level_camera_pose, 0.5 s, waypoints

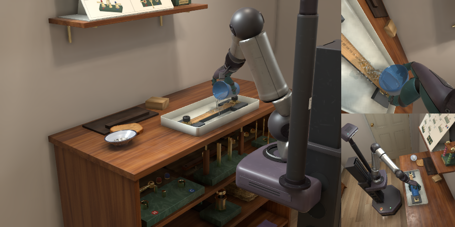R 224 543 1782, 32 88 36, -75 0 66, 65, tips 16 9 125, 23 89 126, 6 89 125, -10 43 56, -22 42 51. Base. Camera 642, -1 34 94, 100 3 0
R556636696532588536425500566065t500500500i500500500m500500500r500500500l500500500 B500500500

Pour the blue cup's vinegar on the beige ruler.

R559637699538582542425500566050t500513499i499495500m500492499r500499500l501499500
